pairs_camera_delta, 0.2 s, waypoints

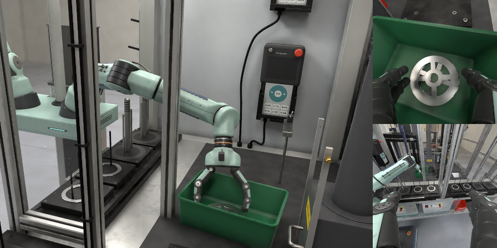R -766 -303 1036, 76 62 -17, -43 30 -85, 152, tips 0 -92 177, 15 90 178, -15 90 178. L 110 251 1051, -5 98 -21, -99 -3 11, 124, tips 0 74 177, 15 -72 178, -15 -73 178. Camera 596, 5 -94 -34

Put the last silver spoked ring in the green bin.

R: position x=+0 y=+0 z=+0 | L: position x=+2 y=-40 z=-15 rotation rx=+0.1 ry=+0.0 rz=+0.0 grip=+1 thumb thumb_x=+0 thumb_y=+0 thumb_z=+0 index index_x=+0 index_y=-1 index_z=+0 middle middle_x=+0 middle_y=+0 middle_z=+0
